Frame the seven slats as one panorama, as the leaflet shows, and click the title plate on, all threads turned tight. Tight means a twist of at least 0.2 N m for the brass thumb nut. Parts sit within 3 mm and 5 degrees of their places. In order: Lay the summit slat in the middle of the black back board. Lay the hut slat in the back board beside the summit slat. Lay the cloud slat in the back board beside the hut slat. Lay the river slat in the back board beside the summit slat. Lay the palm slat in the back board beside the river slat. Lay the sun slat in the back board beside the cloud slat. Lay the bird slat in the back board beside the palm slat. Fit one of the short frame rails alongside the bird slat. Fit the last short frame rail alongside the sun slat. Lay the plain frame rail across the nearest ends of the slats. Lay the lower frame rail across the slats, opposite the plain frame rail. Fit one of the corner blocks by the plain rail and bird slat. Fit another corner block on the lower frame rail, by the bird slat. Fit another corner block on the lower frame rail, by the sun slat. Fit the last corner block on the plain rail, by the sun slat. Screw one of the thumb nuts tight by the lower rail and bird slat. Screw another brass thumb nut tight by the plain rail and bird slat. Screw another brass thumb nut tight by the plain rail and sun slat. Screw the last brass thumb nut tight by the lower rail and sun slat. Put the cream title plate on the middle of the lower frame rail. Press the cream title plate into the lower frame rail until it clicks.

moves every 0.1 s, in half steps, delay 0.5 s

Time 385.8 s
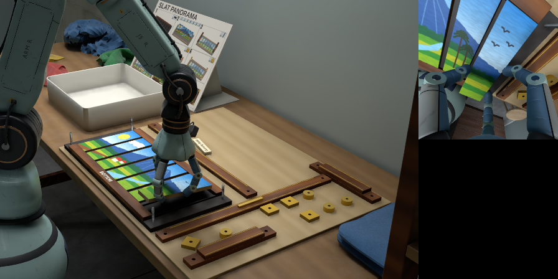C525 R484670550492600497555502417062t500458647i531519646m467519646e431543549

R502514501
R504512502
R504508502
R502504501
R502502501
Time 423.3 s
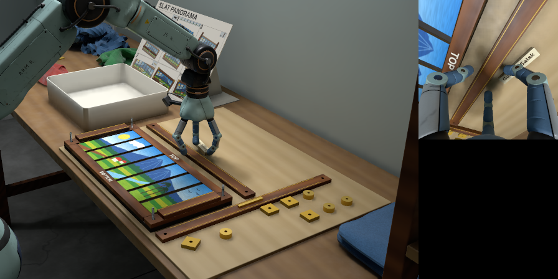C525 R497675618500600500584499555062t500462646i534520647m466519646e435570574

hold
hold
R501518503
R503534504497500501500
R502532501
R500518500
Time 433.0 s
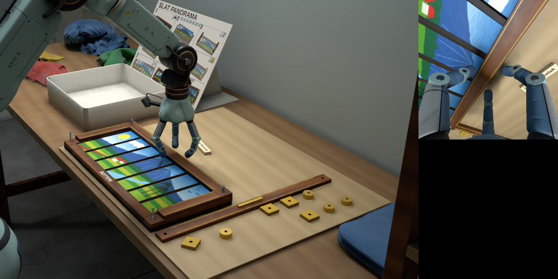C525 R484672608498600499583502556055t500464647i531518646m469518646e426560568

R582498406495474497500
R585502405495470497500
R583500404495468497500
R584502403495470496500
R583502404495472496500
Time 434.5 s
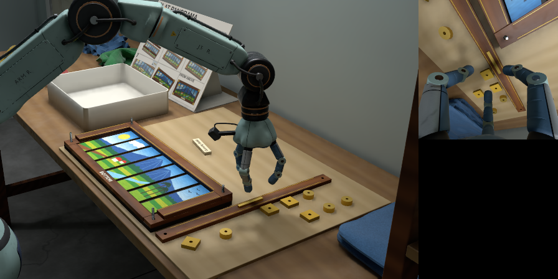C525 R532666552506600492544504590060t500462647i533519646m467519646e447571549

hold
R500514500
R498528499
R500530500
R500522500
R500514500
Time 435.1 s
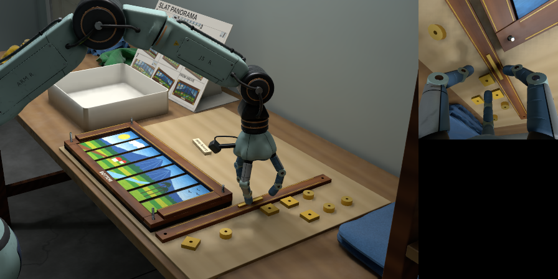C525 R532672552506600493544504590060t500462647i533519646m467519646e449574549

R501510498
R501506498
R504504497
R505502494
R507500490
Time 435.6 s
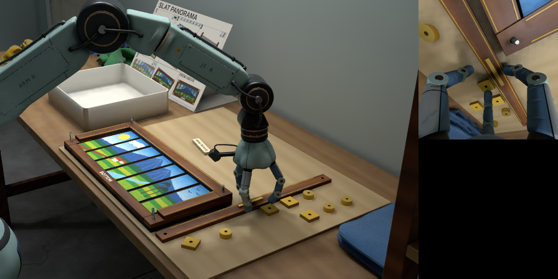C525 R532677552506600493544504590060t500462647i533519646m467519646e450576549

R507500490
R504500491
R503498495
R501496498
R499490502
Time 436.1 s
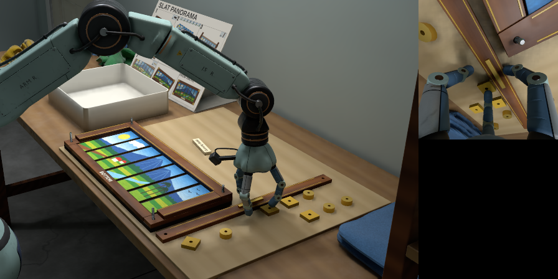C525 R532679551506600493544504590061t500462647i534519646m467519646e451577549

R499482502
R499466502
R499456502500498500500
R498460504500480500500
R497474505501458503500
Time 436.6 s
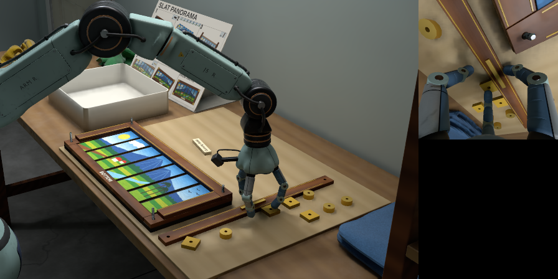C525 R533678550506600493544504589061t500462647i534519646m467519646e452577548

R494488508504436506500
R492494512504420506500
R489498515504412506500
R490502515503414508500
R492510512501428507500
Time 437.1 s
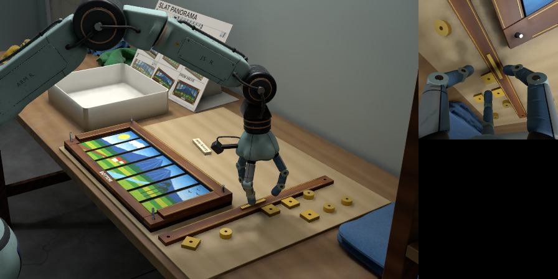C525 R533670550507600493539504592060t500462647i533519646m467519646e449574548

R497518507500444504500
R498532504501468503500
R499540502
R500528500
R500508500
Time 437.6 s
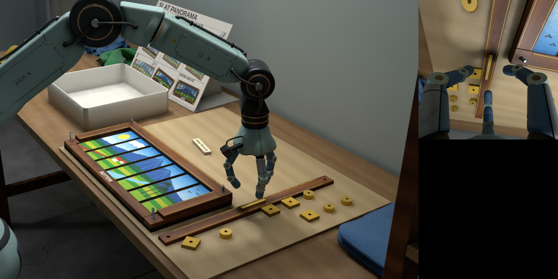C525 R531668554503600499468502595060t500462647i533519646m467519646e448573548

hold
hold
hold
R502518501498500499500
R503534499498498499500
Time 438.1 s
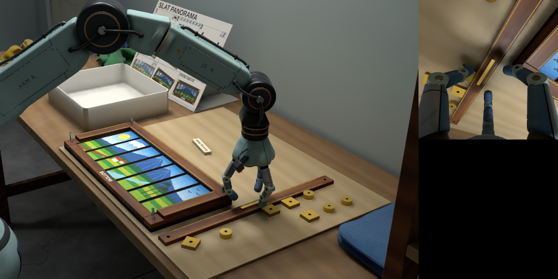C525 R530675555501600500445501583060t500462647i533519646m467519646e451576548

R503532499
R501518498
R500508500
hold
Ri500500501
Rm499501501
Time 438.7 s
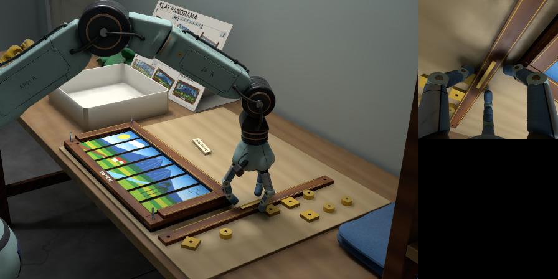C525 R530679555502600499444502583060t500462647i533519646m467519646e452578548

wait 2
Rt500506499i496498500m504498500
Rt500506500
hold
Rt500505500i496498500m504498500
Rt500505500i496498500m504498500
Rt500505500i500501500m504498500
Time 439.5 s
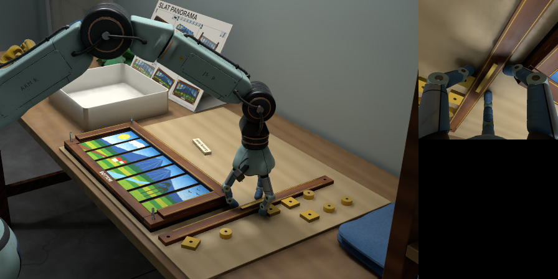C525 R530681554501600499444501583060t500462647i533519646m467519646e452579548

Rt500502500i501501500m504498500
Ri500500501m501500500
Rt500504499i495497499m504497499
Rt500507498i490494498m508494498
Rt500508497i489494497m510494497
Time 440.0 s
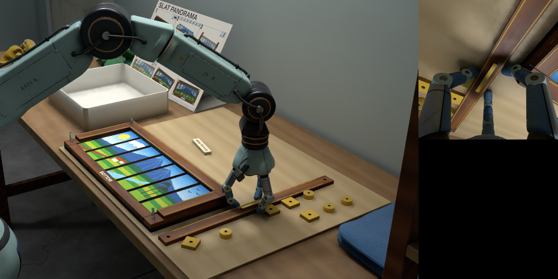C525 R530681555501600499444501583051t500470647i531518646m470517646e452579548

Rt500509497m509494497
Ri496494498m506494498
R498504499500500500500i496495498m505494498
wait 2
R500500500
R499496502
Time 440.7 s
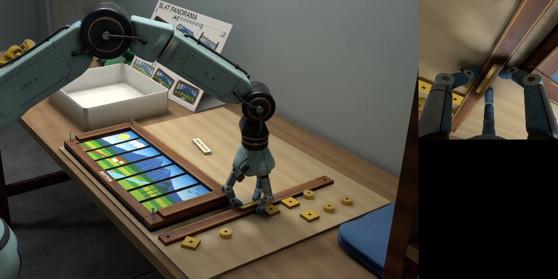C525 R531681554502600499444502583040t500473646i523516645m477516645e452578548

R500488500
R498478499
R500460500
R500440500
R500416500
R495402502500502500500
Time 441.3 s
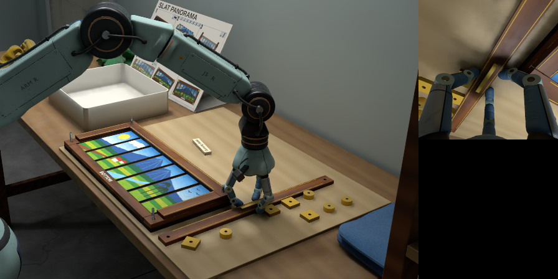C525 R531681555502600499444502583039t500472646i523516644m478516645e452578549

R474420508500510500500
R453446515500518500500
R422472525499532502500
R399490532499546502500
R386498534500558500500
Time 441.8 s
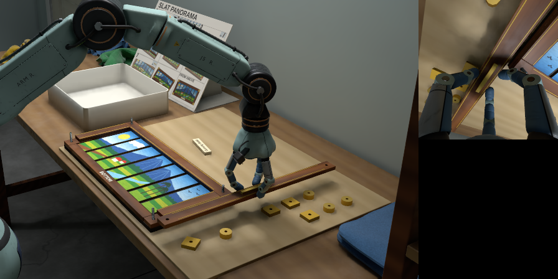C525 R531668554502600499444502583039t500472646i522516644m478516645e448573548

R384500535500564500500
R385500536502568501500
R385500536501572503500
R385500536501572503500
R385500536501572503500
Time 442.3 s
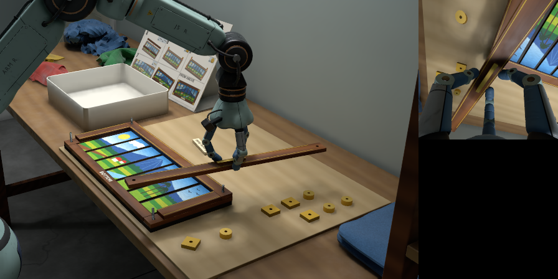C525 R514655560502600499466502594039t500472646i522516644m478516645e433558550

R385500536502570501500
R385500536500566500500
R385500536499560502500
R391504533501552503500
R415522526501538503500
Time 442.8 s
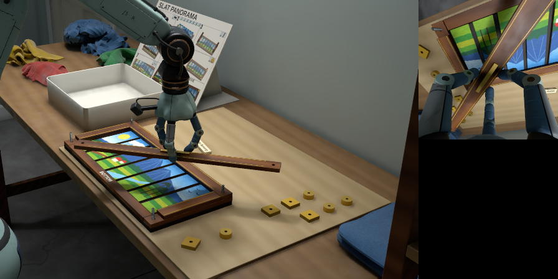C525 R483655569502600499529501596039t500472646i522516644m478516645e411545550

R445540518501524503500
R472550511
R491546505
R497528501
R500510500
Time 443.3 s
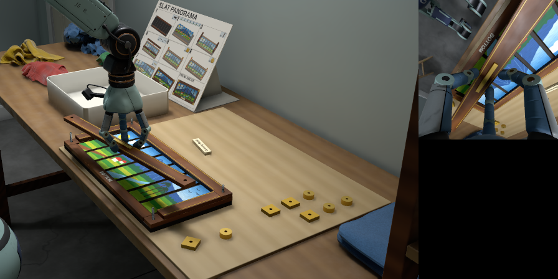C525 R452655579501600499577500564038t500472647i522516644m479516645e392539545

hold
hold
R500498500
hold
hold
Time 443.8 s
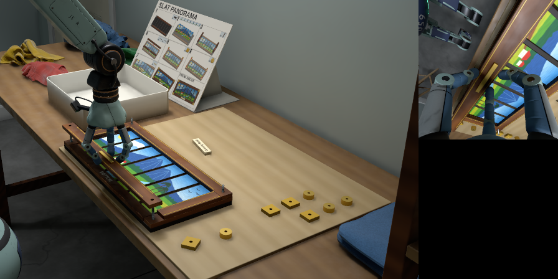C525 R444666582500600499583501555038t500472647i522516644m479516645e395540548

hold
R502502501501500503500
R502502501500500504500
R502504501500500504500
R500506500
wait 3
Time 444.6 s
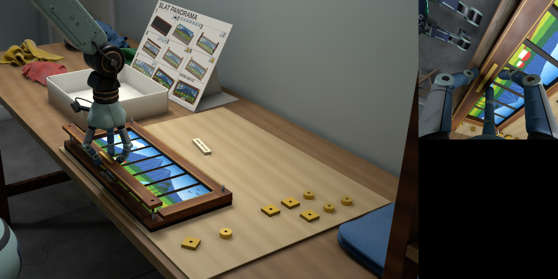C525 R445666582499600499583501556038t500472647i522516644m479516645e396540548

hold
hold
hold
hold
R500502500
R500506500
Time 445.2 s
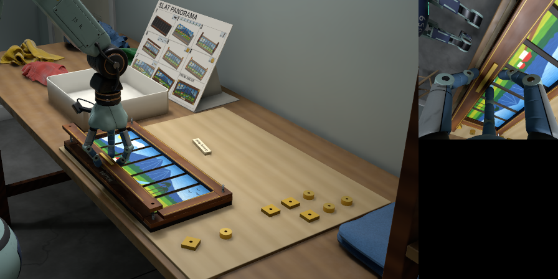C525 R445667582497600499583503556038t500472647i522516644m479516645e397541549

R500510500
R500510500
R500506500
R500502500
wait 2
R500506500
R501514498
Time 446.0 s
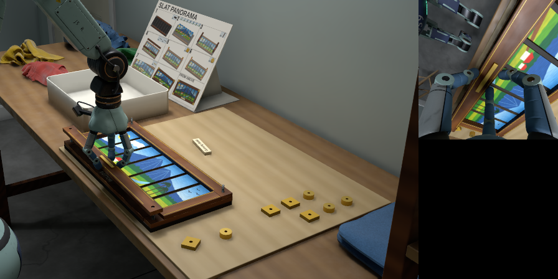C525 R445669582497600499583503556038t500472647i522516644m479516645e398541550

R501516498
R500514500
R500514500
R500514500
R498512499
R500508500
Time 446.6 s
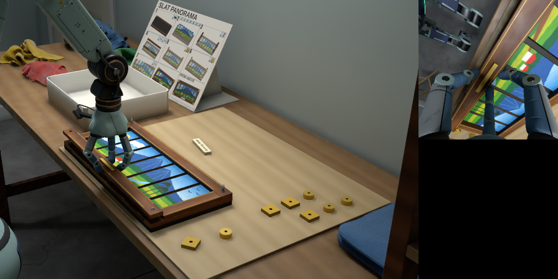C525 R445672581497600499583503556038t500472647i522516644m479516645e400542550

hold
hold
hold
Rt500505499i499497500m502497500
Rt500500499i499500500m501500500
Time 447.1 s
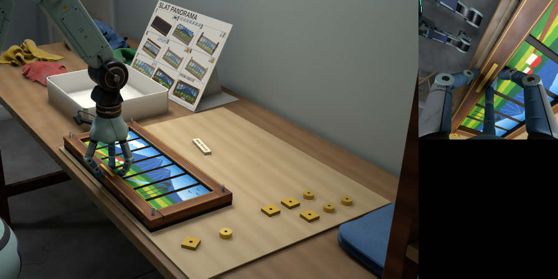C525 R445675581497600499583503556038t500472647i522516644m479516645e403543552

Rt500498500i502501500m498501500
Rt500496500i504502500m496502500
Rt500493500i508503500m493502500
Ri508502501m492502501
Ri505500502m494501501
Rt500499500m496500501
Ri501499501
hold
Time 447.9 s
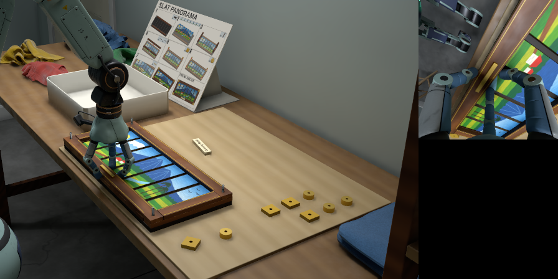C525 R445675581497600499583503556044t500469647i524518645m477517645e403543553

hold
R500478500
R500454500
R504434497
R513426495500502500500t500504500i496498500m503498500
R541442488500508500500t500504499i496497499m504497499
R569466480500512500500t500504500i497498500m503498500
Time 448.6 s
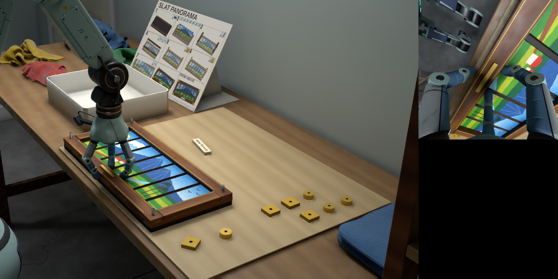C525 R445675581497600499583503556055t500464647i531518647m470518646e403543553

R593488473500518500500t500503499i497498499m503498499
R606498468499524497500t500499501i501500501m499501501
R612500465499526497500t500503499i496498499m503498499
R615500464499528497500t500499501i501501501m499501501
R614502466499530497500m500500501
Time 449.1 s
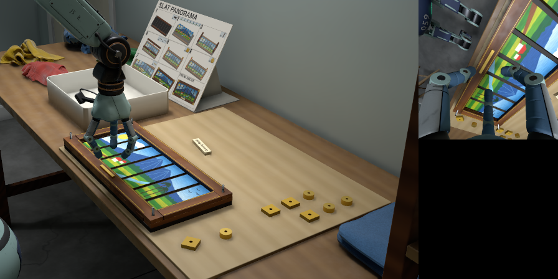C525 R449659580498600500584502554050t500467646i529517646m471517646e394540546

R614502466499532497500t500499501i501501501
R614502466499532497500
R614500466499532497500
R614500466500532496500
R613502467500530496500
